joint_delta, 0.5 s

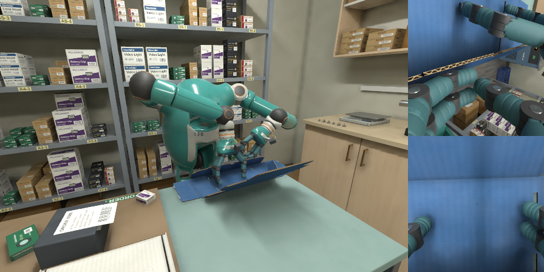R joints 109 39 -98 106 -100 67 0, 460 -28 21, 28 -2 -96, 5 -100 3, 91, tips 0 -55 146, 12 54 147, -12 53 147. L joints 41 55 -29 122 -86 63 -32, 381 63 65, 4 -79 -62, 4 -61 79, 0, tips 0 6 146, 12 -7 146, -12 -6 147. Torso joints 477. Base. Camera 1036 -342 392, -90 33 -30, 35 94 -3

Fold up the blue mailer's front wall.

R492499494500489491505498t500498499i500500500m500492502 L341555598562594448389500t500474484i500520491m500522489 T499 B500500500
